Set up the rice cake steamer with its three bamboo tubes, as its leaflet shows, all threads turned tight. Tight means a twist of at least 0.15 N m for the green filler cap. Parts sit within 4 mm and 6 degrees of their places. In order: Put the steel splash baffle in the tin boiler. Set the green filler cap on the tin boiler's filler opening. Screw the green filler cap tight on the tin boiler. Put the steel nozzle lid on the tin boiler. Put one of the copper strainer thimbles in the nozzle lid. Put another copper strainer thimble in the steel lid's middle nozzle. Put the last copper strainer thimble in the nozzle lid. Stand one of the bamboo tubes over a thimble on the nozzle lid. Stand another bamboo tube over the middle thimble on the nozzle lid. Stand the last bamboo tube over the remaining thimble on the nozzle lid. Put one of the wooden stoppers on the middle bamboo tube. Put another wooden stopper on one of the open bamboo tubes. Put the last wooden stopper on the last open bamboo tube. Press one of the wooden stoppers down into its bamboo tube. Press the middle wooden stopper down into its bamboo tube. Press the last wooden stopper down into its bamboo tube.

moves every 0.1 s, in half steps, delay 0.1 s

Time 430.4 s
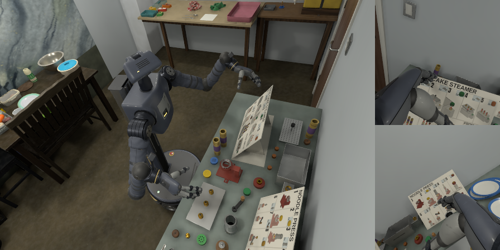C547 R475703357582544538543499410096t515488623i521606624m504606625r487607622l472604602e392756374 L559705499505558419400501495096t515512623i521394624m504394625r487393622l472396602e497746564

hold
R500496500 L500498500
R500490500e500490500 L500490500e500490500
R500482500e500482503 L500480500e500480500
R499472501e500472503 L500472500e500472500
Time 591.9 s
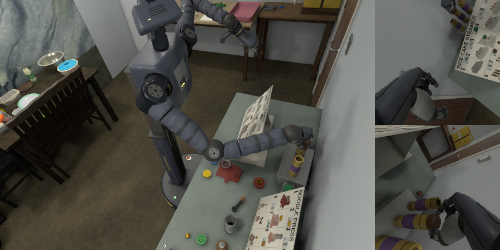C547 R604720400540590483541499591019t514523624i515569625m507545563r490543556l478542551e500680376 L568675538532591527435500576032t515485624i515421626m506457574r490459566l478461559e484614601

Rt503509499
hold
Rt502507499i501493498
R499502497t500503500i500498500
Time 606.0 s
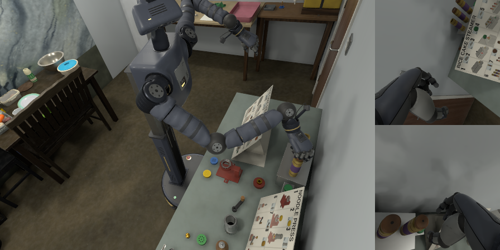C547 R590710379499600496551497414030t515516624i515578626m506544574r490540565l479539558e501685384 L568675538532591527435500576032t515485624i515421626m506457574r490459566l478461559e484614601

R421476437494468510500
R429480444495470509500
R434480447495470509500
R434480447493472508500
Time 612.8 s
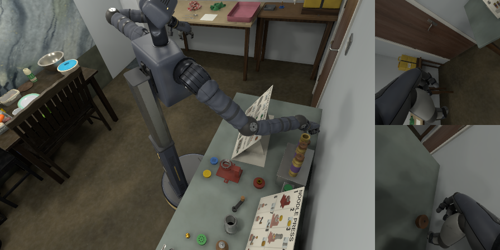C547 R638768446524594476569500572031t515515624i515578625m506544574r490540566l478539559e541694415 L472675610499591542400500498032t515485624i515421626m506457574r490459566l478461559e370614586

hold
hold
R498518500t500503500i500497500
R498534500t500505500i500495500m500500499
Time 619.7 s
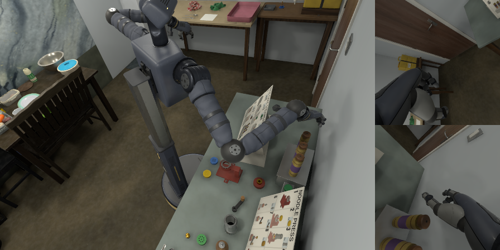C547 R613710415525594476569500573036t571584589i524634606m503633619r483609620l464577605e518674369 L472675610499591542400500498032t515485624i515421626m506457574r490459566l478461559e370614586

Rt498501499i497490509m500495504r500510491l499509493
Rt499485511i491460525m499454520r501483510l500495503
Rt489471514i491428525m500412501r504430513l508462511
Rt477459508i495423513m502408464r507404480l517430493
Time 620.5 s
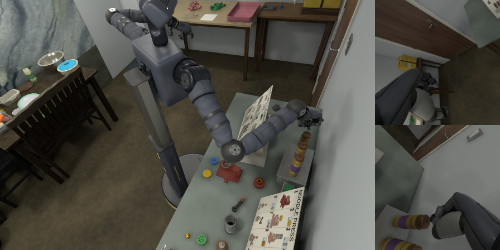C547 R613710415525594476569500573000t529551585i517551626m506544580r490540574l474538570e518674369 L472675610499591542400500498032t515485624i515421626m506457574r490459566l478461559e370614586

R500500500502500500500t498498499i501497499m500500495l502500496
R500500498508500497500t498499498i501497499
R499504494515500494500t498499498
R497508492521498491500i500499500
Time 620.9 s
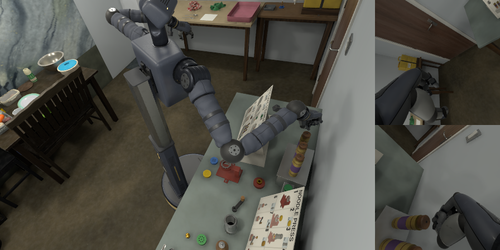C547 R613710416526594478569498573000t522545582i517549625m506543574r490540566l478538561e517675369 L472675610499591542400500498032t515485624i515421626m506457574r490459566l478461559e370614586

R497512492524498488500
R497520492521500491500
R497530496511500494500
R500534500504500497500
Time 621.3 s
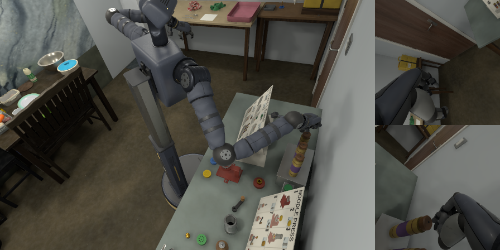C547 R613713414533594494567481571000t521544580i517548625m506544574r490540566l478538560e509682371 L472675610499591542400500498032t515485624i515421626m506457574r490459566l478461559e370614586

R502534500
R500534500
R498542498
hold
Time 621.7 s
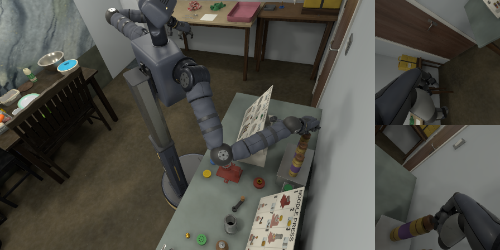C547 R613717415536593496567477571000t521544580i517548625m506544574r490540566l478538560e508684372 L471675610500591542400500498032t515485624i515421626m506457574r490459566l478461559e370614586

R499542494
hold
R501540496
R501536496
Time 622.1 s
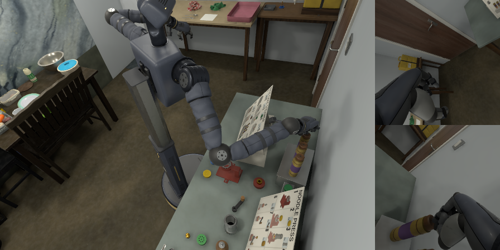C547 R613717415537593496566476571000t521544580i517548625m506544574r490540566l478538560e507685372 L471675610500591542400501498032t515485624i515421626m506457574r490459566l478461559e370614586

R501516496
R499492492i500499500
R487474472
R472460448
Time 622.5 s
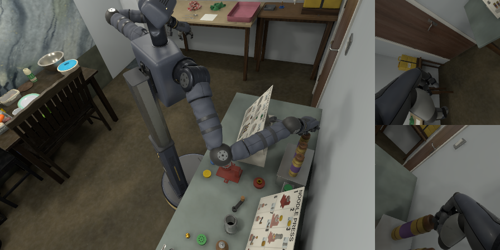C547 R612717414534594496567479571000t521544580i517548625m506544574r490540566l478538560e507684372 L472676610499591542400500498032t515485624i515421626m506457574r490459566l478461559e370614586

R458474436
R458494438i500501500
R473516460
R493534483
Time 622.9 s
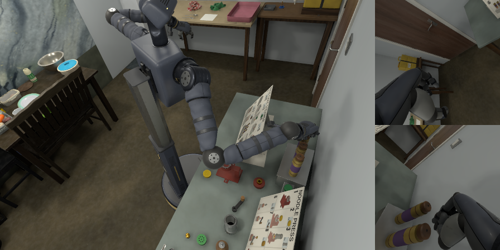C547 R605712402534594496567479571000t521544580i517547624m506544574r490540566l478538560e498682368 L472675610499591542400500498032t515485624i515421626m506457574r490459566l478461559e370614586

R503540495i500499500
R504536499i500498500
R498538498
R493544497i500501500
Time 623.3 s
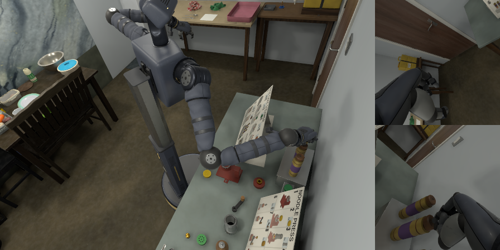C547 R605717400535594496567478571000t521544580i517547624m506544574r490540566l478538560e496683369 L472675610499591542400500498032t515485624i515421626m506457574r490459566l478461559e370614586

R495546497
Ri500499500
R503546495499500508500
hold
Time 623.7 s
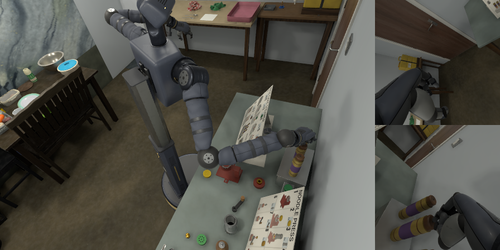C547 R604717400537593496566476571000t521544580i517551625m506544574r490540566l478538560e496684370 L471675610500591542400501498032t515485624i515421626m506457574r490459566l478461559e370614586

hold
R499520496i501496499
R499496492
R491474471i501495498
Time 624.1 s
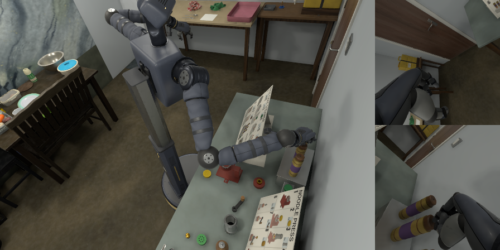C547 R603717400536593496567477571000t521544580i517551625m506544574r490540566l478538560e495684369 L471676610500591542400501498032t515485624i515421626m506457574r490459566l478461559e370614586

R476460451
R460470439i500501500
R456490436i500501501
R471514456
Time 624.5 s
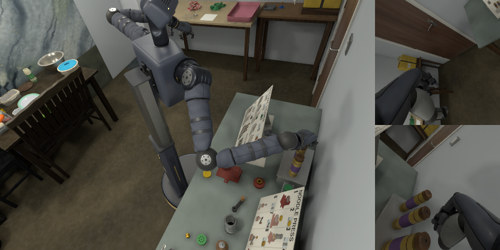C547 R599712390534594496567479571000t521544580i518545623m506544574r490540566l478538560e491681367 L472675610499591542400500498032t515485624i515421626m506457574r490459566l478461559e370614586

R491532479i499502501
R503540493i499502501
R504536499
R498536500
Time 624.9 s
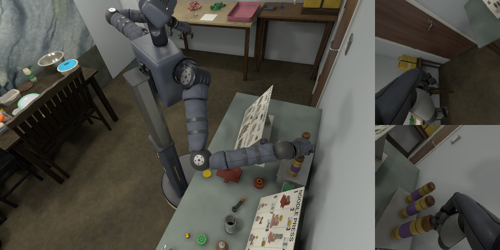C547 R595717384534594496567479571000t521544580i517548625m506544574r490540566l478538560e486683368 L472675610499591542400500498032t515485624i515421626m506457574r490459566l478461559e370614586

R496544499
R499544496i500503501
hold
Ri500502501
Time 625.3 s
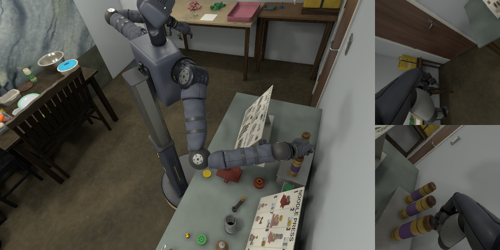C547 R595717385537593496567477571000t521544580i517547624m506544574r490540566l478538560e486684369 L470676611500591542400501498032t515485624i515421626m506457574r490459566l478461559e370614586

Ri500502501
hold
Ri499504501
R501540496
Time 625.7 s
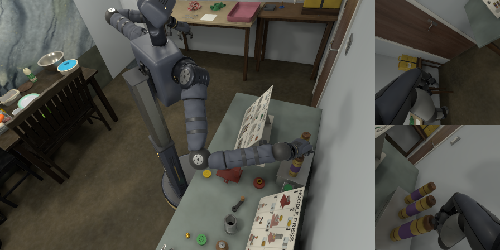C547 R595717385537593496567477571000t521544580i517546624m506544574r490540566l478538560e486684369 L471676611500591542400501498032t515485624i515421626m506457574r490459566l478461559e370614586

R501520496
R499496496i500501501
R485466506
R465436520i500499500
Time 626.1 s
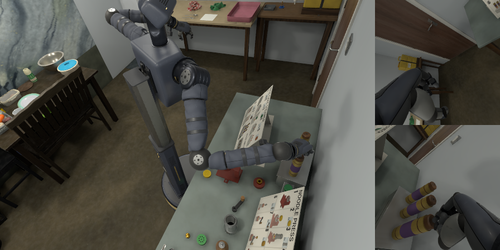C547 R595717384534594496567479571000t521544580i517550625m506544574r490540566l478538560e486683368 L472676610499591542400500498032t515485624i515421626m506457574r490459566l478461559e370614586

R438434530
R424444534
R426454534i500499500
R436464530i500499500e451514524
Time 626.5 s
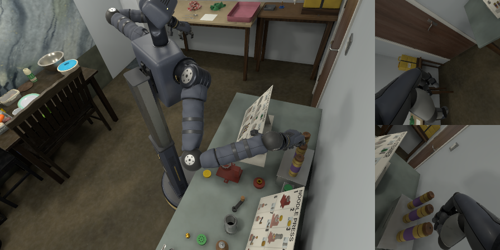C547 R585706389534594495567479571000t521544580i517548625m506544574r490540566l478538560e476681368 L472675610499591542400500498032t515485624i515421626m506457574r490459566l478461559e370614586

R449474524e464522528
R462480518
R479488511
R491494505
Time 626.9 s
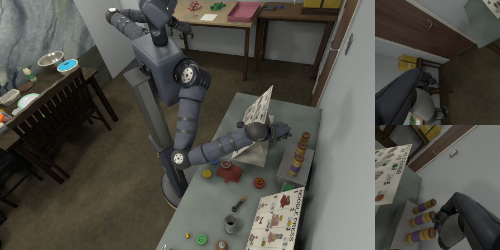C547 R571698395534594495567479571000t521544580i517547624m506544574r490540566l478538560e467683372 L472675610499591542400500498032t515485624i515421626m506457574r490459566l478461559e370614586

hold
R502502500
hold
hold
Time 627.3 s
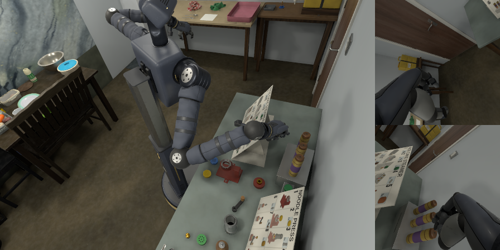C547 R570697396534594496567479571000t521544580i517548624m506544574r490540566l478538560e466683372 L472675610499591542400500498032t515485624i515421626m506457574r490459566l478461559e370614586

hold
R500500500
hold
hold
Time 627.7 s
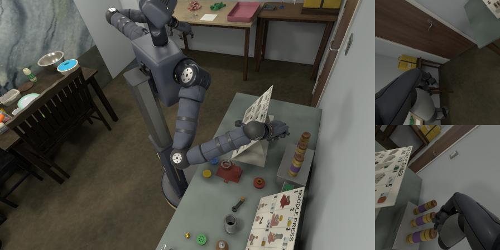C547 R570697396534594496567479571000t521544580i517548624m506544574r490540566l478538560e466683372 L472675610499591542400500498032t515485624i515421626m506457574r490459566l478461559e370614586

hold
Rt500500506i499508502m500500503
Rt498493527i499526505m499503520r500499511l500499504
Rt496470542i500543503m498524542r499510538l500500524
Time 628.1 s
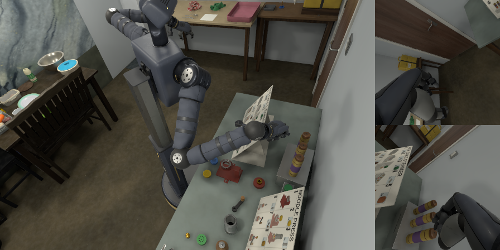C547 R571697396534594496567479571000t521544581i517549625m506543575r490540566l478538560e466683372 L472675610499591542400500498032t515485624i515421626m506457574r490459566l478461559e370614586

Rt495452536i504547498m498547544r498538553l497522545
Rt496451516i503531496m499558529r498564541l493557540
Rt498471501i504517496m500536509r499556517l493561518
Rt499487497i502506498m500519500r500527501l498539498
